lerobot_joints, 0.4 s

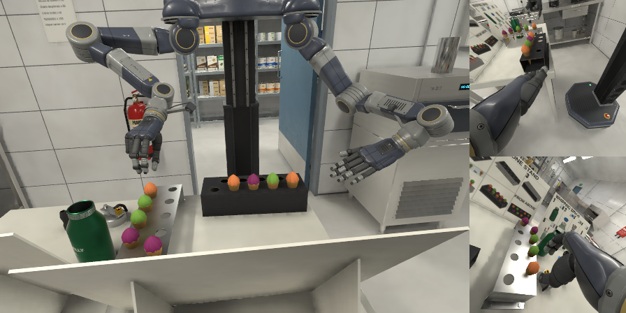R joints 72 87 -136 123 -11 -62 116, 442 -296 145, 35 -8 -93, 91 -22 36, 48, tips 15 15 124, 24 78 125, 6 78 126, -10 40 66, -21 39 60. L joints 59 43 -55 57 75 -110 -77, 383 319 57, -44 -14 -89, -25 97 -3, 28, tips 55 -104 74, 27 -141 100, 5 -154 102, -17 -145 97, -40 -123 85. Torso joints 691. Base. Camera 1067 -94 434, -91 4 -40, 7 100 -4
{"right_j1.pos": 72.0, "right_j2.pos": 87.4, "right_j3.pos": -135.7, "right_j4.pos": 123.1, "right_j5.pos": -10.8, "right_j6.pos": -61.5, "right_j7.pos": 116.0, "right_grip.pos": 50, "right_thumb_x.pos": 14.5, "right_thumb_y.pos": 15.3, "right_thumb_z.pos": 124.3, "right_index_x.pos": 24.1, "right_index_y.pos": 77.8, "right_index_z.pos": 125.3, "right_middle_x.pos": 6.4, "right_middle_y.pos": 78.1, "right_middle_z.pos": 125.5, "right_ring_x.pos": -9.9, "right_ring_y.pos": 40.1, "right_ring_z.pos": 66.0, "right_little_x.pos": -21.0, "right_little_y.pos": 39.2, "right_little_z.pos": 59.8, "left_j1.pos": 59.5, "left_j2.pos": 43.2, "left_j3.pos": -54.7, "left_j4.pos": 56.7, "left_j5.pos": 74.6, "left_j6.pos": -109.9, "left_j7.pos": -77.0, "left_grip.pos": 30, "left_thumb_x.pos": 55.1, "left_thumb_y.pos": -103.8, "left_thumb_z.pos": 74.5, "left_index_x.pos": 26.5, "left_index_y.pos": -141.0, "left_index_z.pos": 100.2, "left_middle_x.pos": 4.5, "left_middle_y.pos": -153.5, "left_middle_z.pos": 101.8, "left_ring_x.pos": -17.5, "left_ring_y.pos": -144.7, "left_ring_z.pos": 97.0, "left_little_x.pos": -40.3, "left_little_y.pos": -123.1, "left_little_z.pos": 84.9, "t1.pos": 691.4, "forward.pos": 0.0, "left.pos": 0.0, "turn_left.pos": 0.0}

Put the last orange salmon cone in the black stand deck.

{"right_j1.pos": 73.0, "right_j2.pos": 84.1, "right_j3.pos": -136.0, "right_j4.pos": 121.3, "right_j5.pos": -12.6, "right_j6.pos": -61.1, "right_j7.pos": 114.4, "right_grip.pos": 49, "right_thumb_x.pos": 14.6, "right_thumb_y.pos": 15.7, "right_thumb_z.pos": 124.2, "right_index_x.pos": 24.0, "right_index_y.pos": 77.1, "right_index_z.pos": 125.3, "right_middle_x.pos": 6.3, "right_middle_y.pos": 78.9, "right_middle_z.pos": 125.4, "right_ring_x.pos": -10.0, "right_ring_y.pos": 40.0, "right_ring_z.pos": 65.7, "right_little_x.pos": -21.4, "right_little_y.pos": 39.2, "right_little_z.pos": 59.5, "left_j1.pos": 59.5, "left_j2.pos": 43.1, "left_j3.pos": -54.7, "left_j4.pos": 56.7, "left_j5.pos": 74.6, "left_j6.pos": -109.9, "left_j7.pos": -77.0, "left_grip.pos": 29, "left_thumb_x.pos": 55.1, "left_thumb_y.pos": -103.7, "left_thumb_z.pos": 74.5, "left_index_x.pos": 27.2, "left_index_y.pos": -143.3, "left_index_z.pos": 97.0, "left_middle_x.pos": 4.8, "left_middle_y.pos": -152.9, "left_middle_z.pos": 102.1, "left_ring_x.pos": -17.5, "left_ring_y.pos": -145.0, "left_ring_z.pos": 96.8, "left_little_x.pos": -40.3, "left_little_y.pos": -123.1, "left_little_z.pos": 84.8, "t1.pos": 691.8, "forward.pos": 0.1, "left.pos": 0.0, "turn_left.pos": 0.0}
